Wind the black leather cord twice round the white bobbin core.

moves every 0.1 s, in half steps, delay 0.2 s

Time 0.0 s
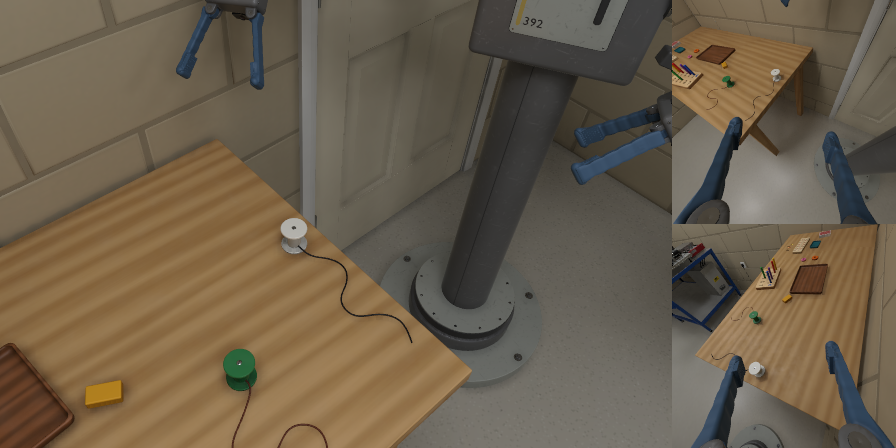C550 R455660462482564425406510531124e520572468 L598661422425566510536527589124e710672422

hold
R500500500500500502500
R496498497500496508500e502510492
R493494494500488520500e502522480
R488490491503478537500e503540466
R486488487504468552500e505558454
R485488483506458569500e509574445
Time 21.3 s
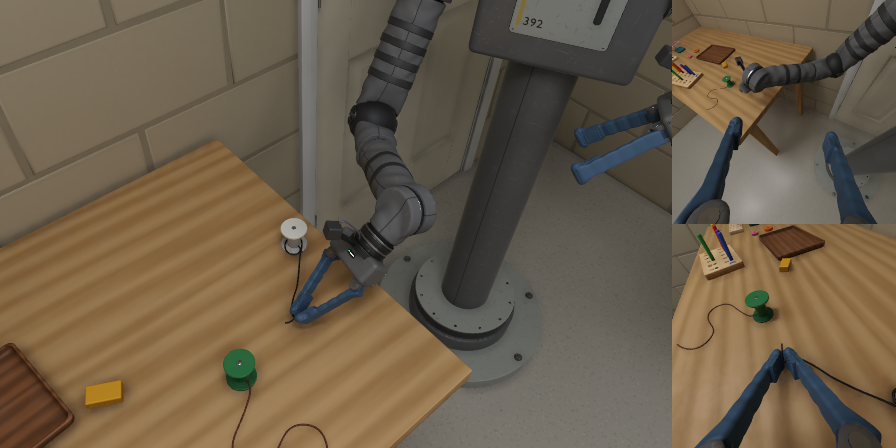C550 R484724386432563462451499587001e522703491 L598661422425566510536527589124e710672422

R379500571498524500500
R394500590500524500500
R409500606500524498500
R428500620500522498500
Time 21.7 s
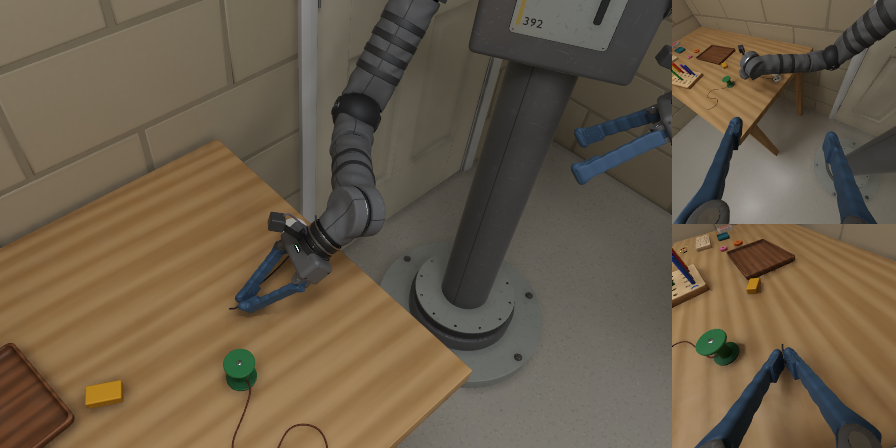C550 R461724395427562472464500593001e514701496 L598661422425565510536527589124e710672422

R445500629500522498500
R468500636502522498500
R490502637503520496500
R515502636503518495500
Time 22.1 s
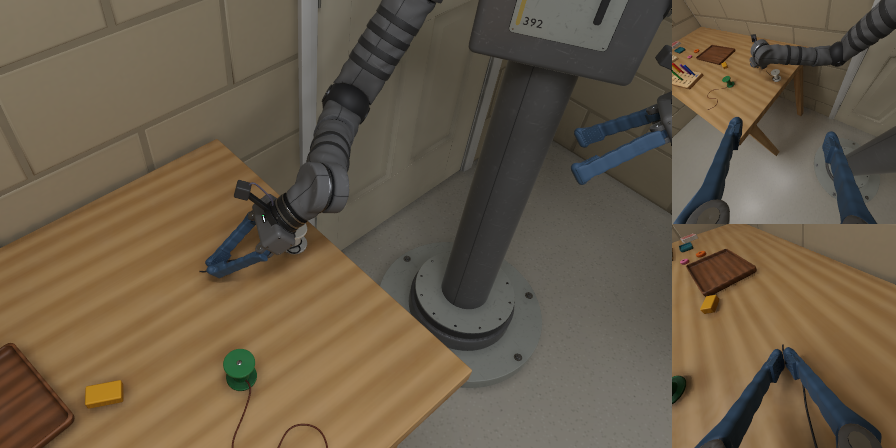C550 R449724416425563481477501597001e511705509 L598661422425565510536527589124e710673422

R536502634501516494500e541534586
R558500624503514495500
R576500616503510495500
R596500599504504493500
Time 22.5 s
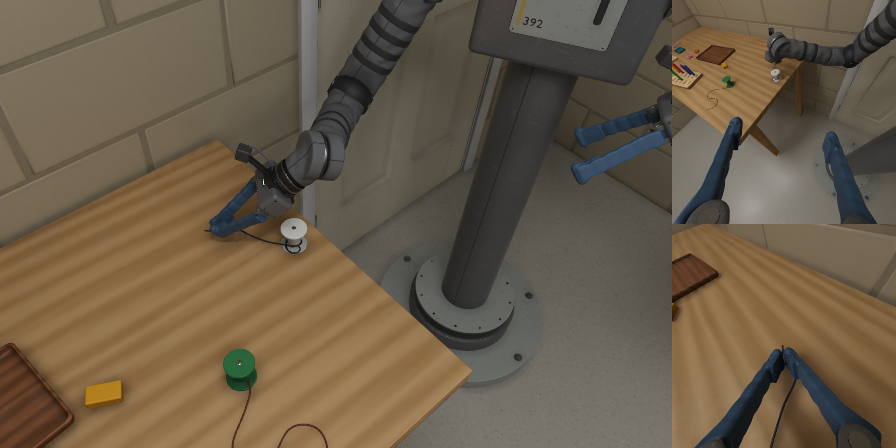C550 R452724439425566489486501599001e517711525 L598661422425565510536527589124e710673422

R611502584502500492500
R624502560502494492500
R632502542501488494500
R638502516503478495500
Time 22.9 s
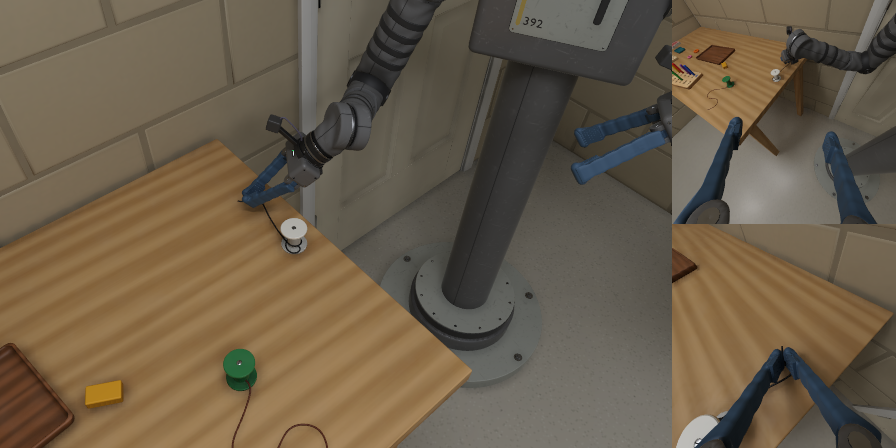C550 R468724456428569490488501599001e531716538 L598661422425565510536527589124e710673422

R640502494503472495500
R637502467503466496500
R632502446500462498500
R616500422500458498500
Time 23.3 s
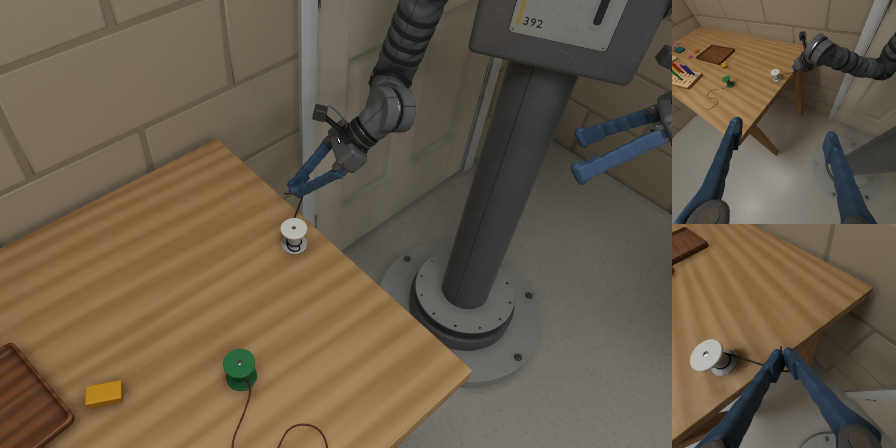C550 R491724459432571482475500597001e542717545 L598661422425566510536527589124e710672422

R600500402500460500500
R575500383500464502500e477504426
R553500370497470504500
R520500363497478504500
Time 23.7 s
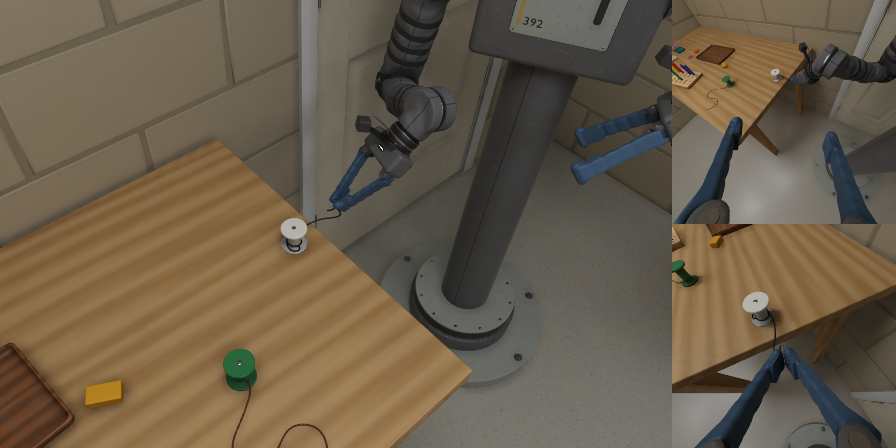C550 R511724446437571467453500588001e542718539 L598661422425566510536527589124e710672422

R492500361495486503500
R462500368495496503500
R435500378495502503500
R408498399495510503500
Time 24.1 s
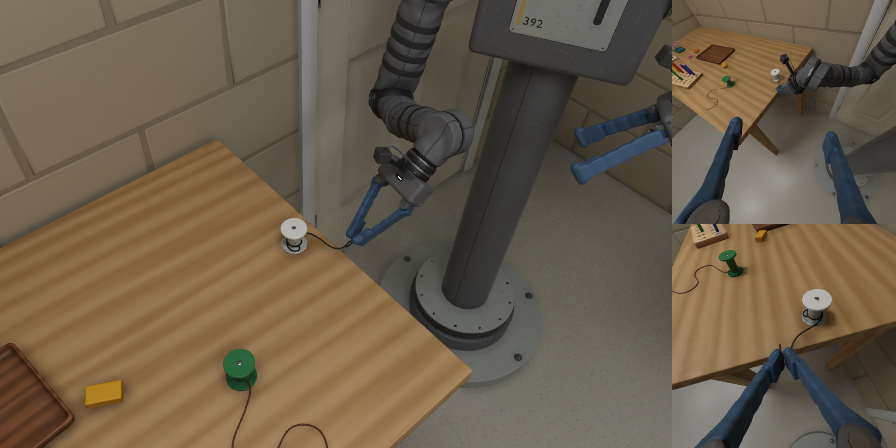C550 R514724423440569459443499582001e536716520 L598661422425566510536527589124e710672422

R388498420498514502500
R374498449498518500500
R366500476501520496500
R367500513501524494500
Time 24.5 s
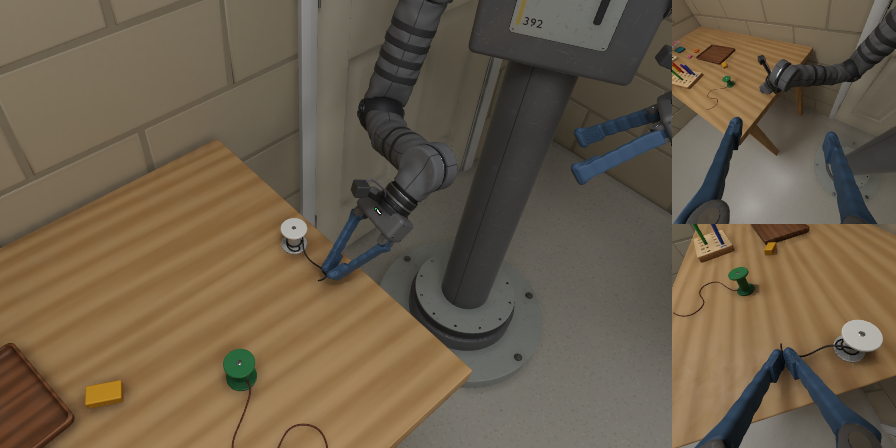C550 R498724406436567462449499586001e528711506 L598661422425566510536527589124e710672422

R371500541502526492500
R393504566502524492500
R414508578501522494500
R444510582500518498500
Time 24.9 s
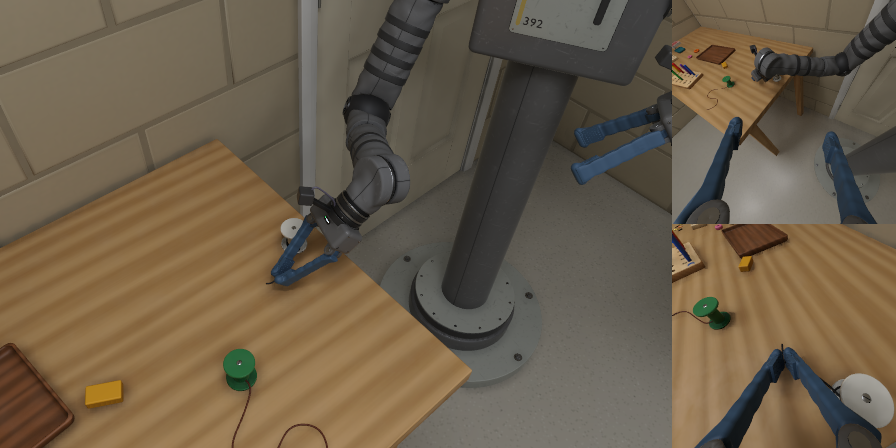C550 R476724408434570472462500592001e521708505 L598661422425565510536527589124e710672422

R464510576500516500500
R480510565500512500500
R489506551502508500500
R495504532
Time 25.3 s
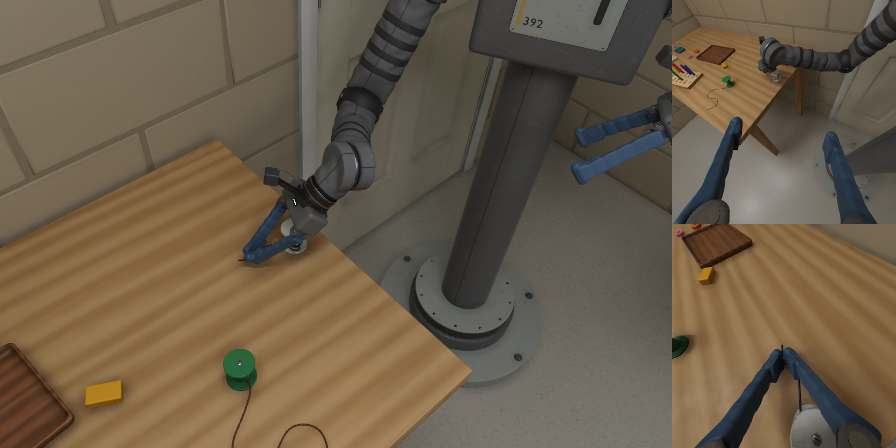C550 R466726422433571480472501596000e520710513 L598661422425565510536527589124e710673422

hold
hold
hold
R498500502500500502540
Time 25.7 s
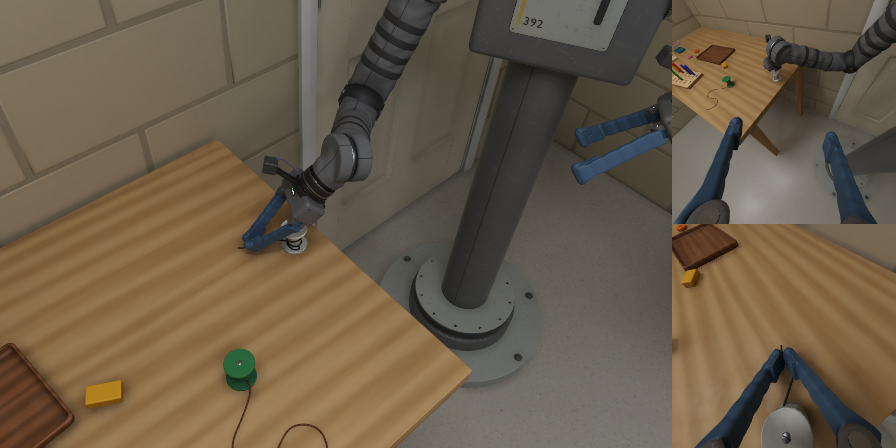C550 R466727427433571482474500597000e521711516 L598661422425565510536527589124e710672422

R500500502500500502540
R500500502500500502540
R498500500500500500540
R500490498500500500540
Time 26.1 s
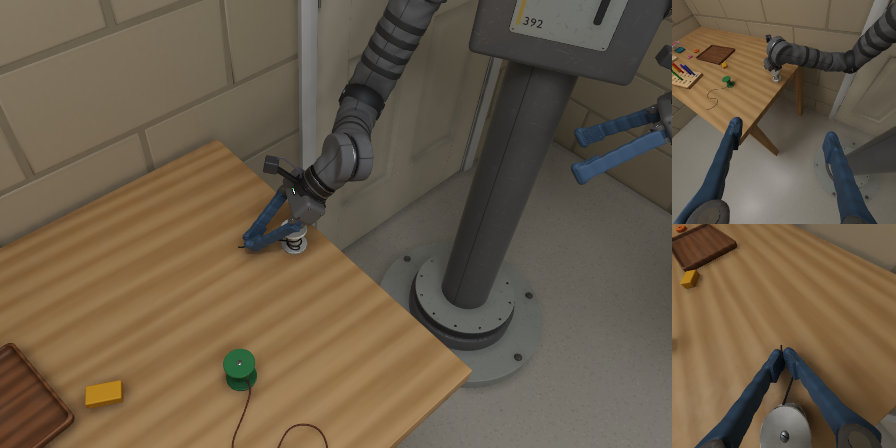C550 R466727427432571482474500597012e521711516 L598661422425565510536527589124e710672422

R504476499500500500518
R513454499
R522438501
R547418500
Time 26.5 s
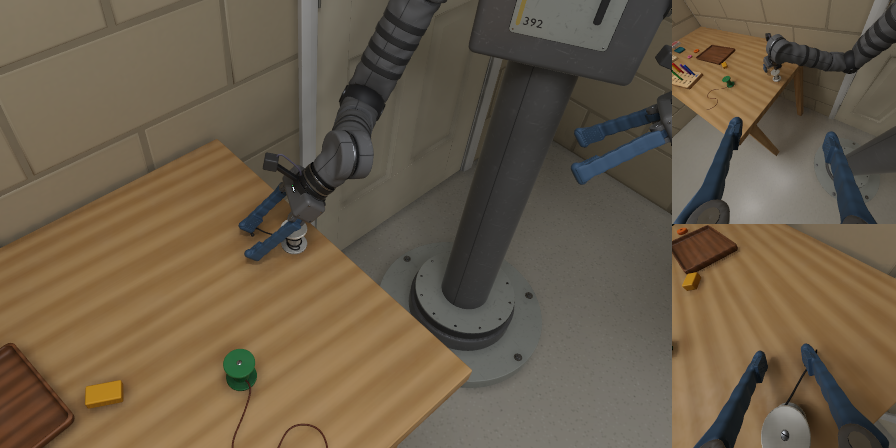C550 R466723427432571482474500597056e522711515 L598661422425566510536527589124e710672422

R569408502
R591410503
R603420505
R602434503
